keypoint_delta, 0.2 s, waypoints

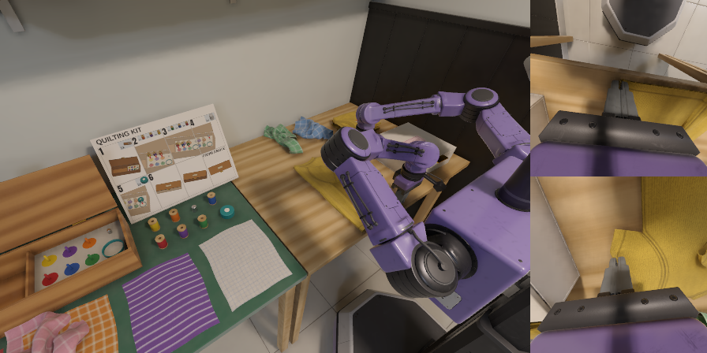R 382 703 894, 0 100 0, -84 0 -55, 2. L 465 703 640, 0 100 0, -84 0 -54, 4. Base. Camera 717, -1 67 74, 100 2 0

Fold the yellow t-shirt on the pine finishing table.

R500503501504500501497500496 L500503500503500503496500498 B500500500
